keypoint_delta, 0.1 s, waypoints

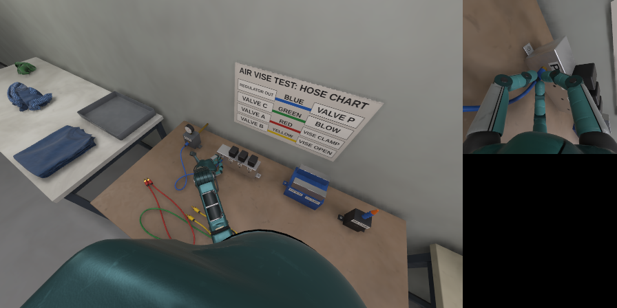R -66 691 468, 42 56 72, 89 -41 -19, 9, tips 0 -14 152, 10 6 151, -11 6 152. Base. Camera 747, 0 80 60, 100 0 0

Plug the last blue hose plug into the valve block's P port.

R500500498487506502513494498t500495500i507504501m494503501 B500500500
